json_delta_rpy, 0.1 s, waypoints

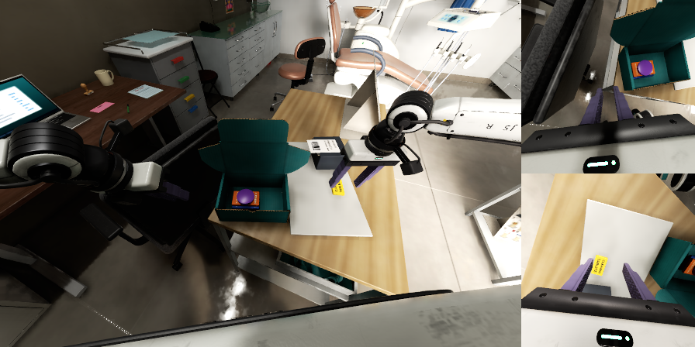R 439 -310 902, 12 4 -99, 6 100 5, 71. L 425 177 940, 31 -25 -92, -18 -96 20, 26. Base. Head -7 50. Camera 146 -10 1333, 64 -8 -76, -12 -99 0

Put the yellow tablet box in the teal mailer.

{"right": {"position": {"x": 33.7, "y": -12.6, "z": -18.9}, "rotation": {"roll": -1.8, "pitch": 5.1, "yaw": -9.1}}, "left": {"position": {"x": 0.1, "y": -0.3, "z": -0.7}, "rotation": {"roll": 0.2, "pitch": -0.1, "yaw": 0.3}}, "base": {"forward": 0.4, "left": 0.0, "turn_left": 0.0}, "head": {"pan": 0.1, "tilt": -0.3}}
